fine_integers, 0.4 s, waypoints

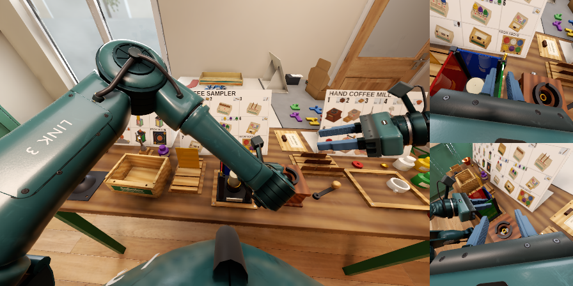R 430 -263 260, 40 74 -55, 88 -47 0, 55. L 442 -94 137, 82 0 -57, -1 -100 -1, 22. Base. Camera 114 6 501, 76 5 -65, 7 -100 0
43013,-26343,25970,-20596,-12354,-11191,5452,44157,-9421,13704,-27844,214,-14504,2213,0,0,0

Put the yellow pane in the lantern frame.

43008,-26331,25980,-20596,-12356,-11194,5452,44779,-7766,19312,-28224,1620,-14722,2213,8,7,1
